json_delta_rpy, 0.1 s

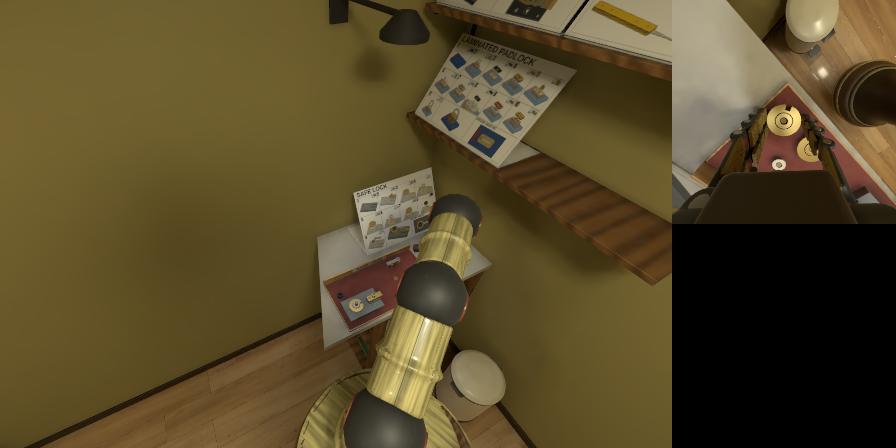R 192 -680 35, 0 0 -100, -44 90 0, 54. Base. Camera 26 118 1085, 45 -54 -71, -77 -64 0

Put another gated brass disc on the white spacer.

{"arm": {"position": {"x": 1.1, "y": -0.1, "z": 5.8}, "grip": 0.33}}
